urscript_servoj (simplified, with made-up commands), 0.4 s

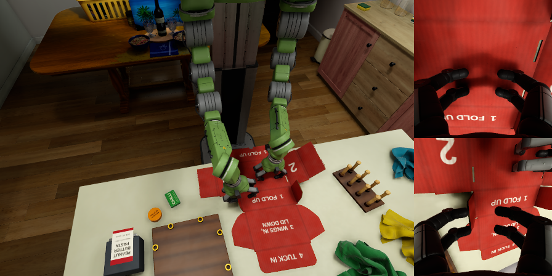R joints -3 24 43 31 158 120 53, 622 -94 76, 1 32 -95, -2 95 32, 41, tips 18 -30 129, 18 27 130, -18 27 130, -18 -29 129. L joints -17 -1 52 48 42 -121 -31, 514 59 1, 1 -1 -100, -1 100 -1, 45, tips 18 30 131, 18 -31 131, -18 -32 131, -18 30 131. Torso joints 703. Base. Camera 968 -259 929, -61 5 -79, 12 99 -3
right: servoj([-0.0465, 0.4185, 0.7533, 0.5441, 2.7552, 2.0861, 0.9316])
right: rq_move(173)
right: set_thumb([0.018, -0.030, 0.129])
right: set_index([0.018, 0.027, 0.130])
right: set_middle([-0.018, 0.027, 0.130])
right: set_ring([-0.018, -0.029, 0.129])
left: servoj([-0.2994, -0.0239, 0.9010, 0.8390, 0.7337, -2.1101, -0.5339])
left: rq_move(163)
left: set_thumb([0.018, 0.030, 0.131])
left: set_index([0.018, -0.031, 0.131])
left: set_middle([-0.018, -0.032, 0.131])
left: set_ring([-0.018, 0.030, 0.131])
set_torso([0.703])
set_base([0.000, 0.000, 0.0000])

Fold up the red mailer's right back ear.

right: servoj([-0.1388, 0.4760, 0.6324, 0.5444, 2.8257, 1.9649, 1.0663])
right: set_thumb([0.018, -0.028, 0.130])
right: set_index([0.018, 0.028, 0.130])
right: set_ring([-0.018, -0.028, 0.130])
left: servoj([-0.2874, -0.0164, 0.8612, 0.8318, 0.7315, -2.0628, -0.5702])
left: rq_move(152)
left: set_thumb([0.018, 0.033, 0.135])
left: set_index([0.018, -0.033, 0.133])
left: set_middle([-0.018, -0.030, 0.131])
left: set_ring([-0.018, 0.037, 0.135])
set_torso([0.702])
set_base([0.000, 0.000, -0.0002])
